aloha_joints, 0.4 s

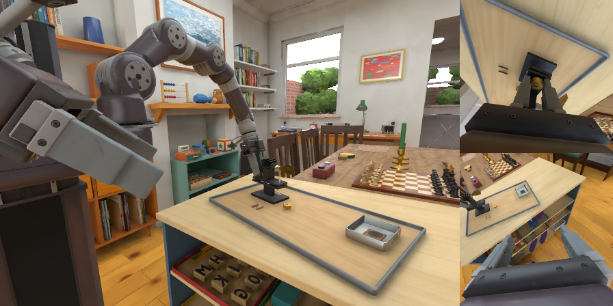R joints -20 -1 44 119 123 41 21, 371 52 277, 36 70 -62, 88 -47 -3, 94. L joints 92 47 38 57 29 48 -115, 128 642 97, 37 -9 -93, 5 100 -8, 26. Torso joints 747. Base. Camera 586 -56 326, -65 74 -18, 76 65 -3
[1.601, 0.825, 0.661, 0.988, 0.510, 0.843, -2.009, 0.27, -0.342, -0.022, 0.768, 2.085, 2.152, 0.708, 0.369, 1.00, 0.747, 0.000, 0.000, 0.000]

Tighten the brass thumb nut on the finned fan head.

[1.600, 0.814, 0.681, 0.978, 0.510, 0.841, -2.188, 0.26, -0.343, -0.021, 0.768, 2.084, 2.151, 0.708, 0.370, 1.00, 0.747, 0.000, 0.000, 0.000]
